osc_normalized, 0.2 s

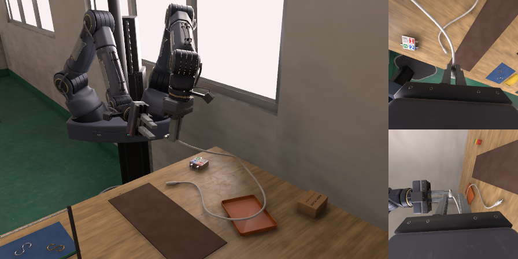R 517 199 186, 81 58 -10, 5 -24 -97, 26. L 564 272 188, 7 -17 -98, 90 -42 13, 9. Camera 1494 346 632, -91 -1 -41, -1 100 -2

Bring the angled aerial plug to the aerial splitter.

[0.019, 0.014, -0.001, 0.000, 0.000, 0.000, 0.53, -0.008, -0.115, -0.015, -0.068, 0.024, 0.046, 1.00]
